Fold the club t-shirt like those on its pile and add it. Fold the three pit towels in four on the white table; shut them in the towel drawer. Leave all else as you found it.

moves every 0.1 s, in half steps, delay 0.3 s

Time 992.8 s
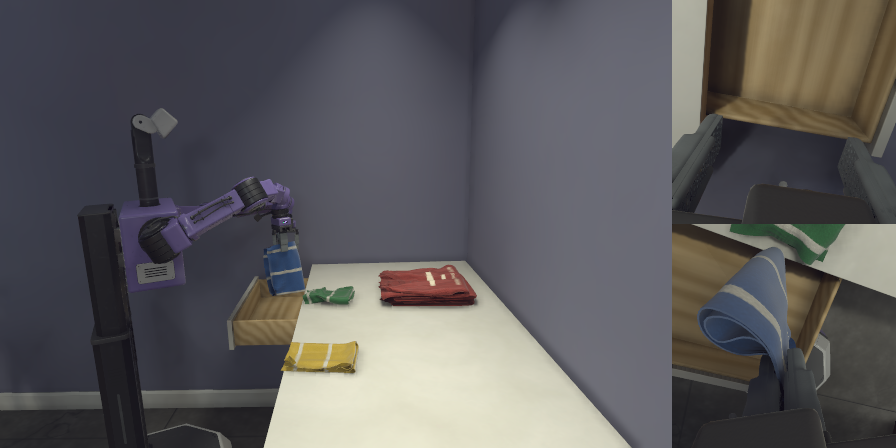C512 R445613663504600493547492412007e432546586 L438633740500600492400500502089e355586737

R462536591511530502500e466532572
R464540591511532502500e461536571
R468542590513532501500e461542569
R475548584513532501500
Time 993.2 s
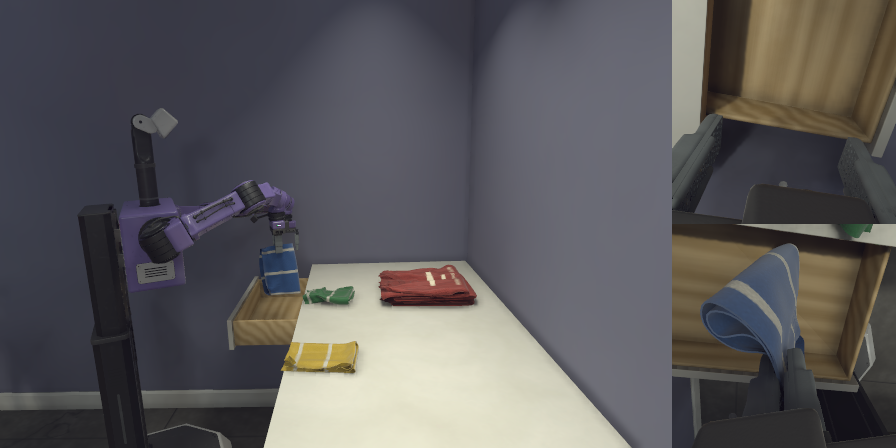C512 R438619678500600499526499404007e428550597 L438633740500600492400500502089e355586737

R483554576513530501500
R491562568512522499500
R497572564512512499500e467574543
R499570549512504499500e480574529
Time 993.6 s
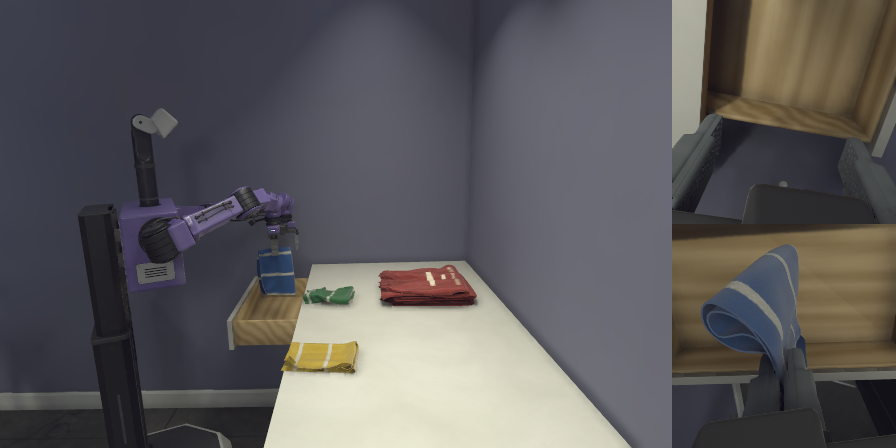C512 R432626693499600505508505400007e421557609 L438634740500600491400500502089e355586737

R502560533e490560517
R504540516506500499500e497536505 Le500502500
hold
hold
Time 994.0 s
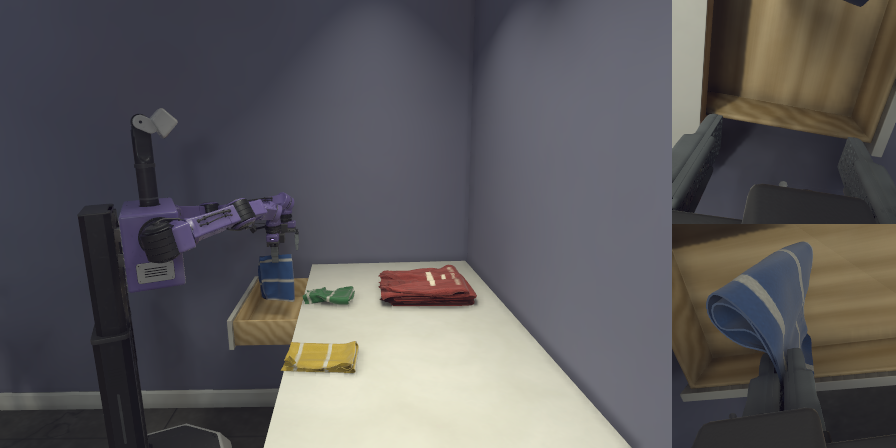C512 R431636703500599510498510401007e416568617 L438633740500600492400500502089e355586737

hold
hold
hold
hold
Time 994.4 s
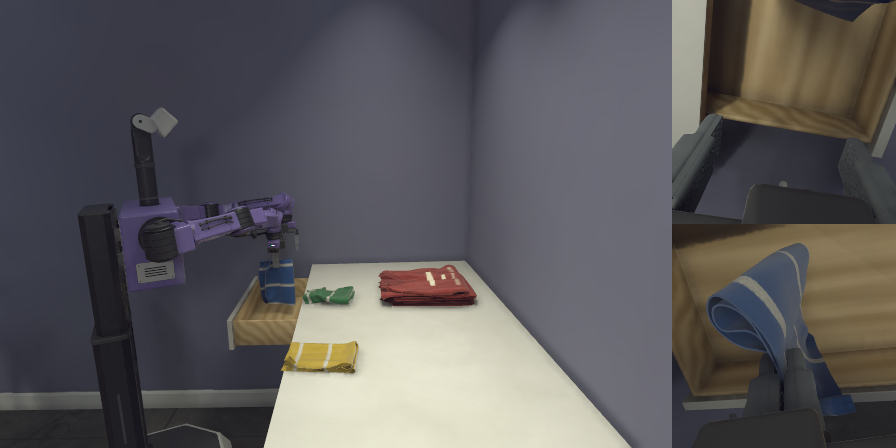C512 R431642706500599514498514401007e415573618 L438634740500600492400500502089e355586737

hold
hold
hold
hold
